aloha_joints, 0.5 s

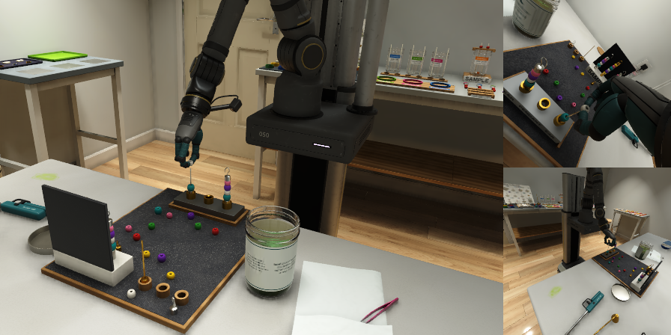R joints 38 20 14 132 -67 -16 40, 445 -102 847, 5 1 -100, 100 7 5, 3, tips 15 27 90, 16 49 91, 5 37 58. Torso joints 528. Base. Camera 1128 350 1201, -84 -37 -40, -42 90 4
[0.672, 0.348, 0.251, 2.299, -1.165, -0.275, 0.696, 0.04, 0.015, 0.027, 0.090, 0.016, 0.049, 0.091, 0.005, 0.037, 0.058, 0.528, 0.000, 0.000, 0.000]

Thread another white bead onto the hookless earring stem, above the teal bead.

[0.562, 0.469, 0.137, 2.284, -0.900, -0.352, 0.423, 0.02, 0.015, 0.028, 0.090, 0.016, 0.047, 0.091, 0.005, 0.036, 0.058, 0.528, 0.000, 0.000, 0.000]
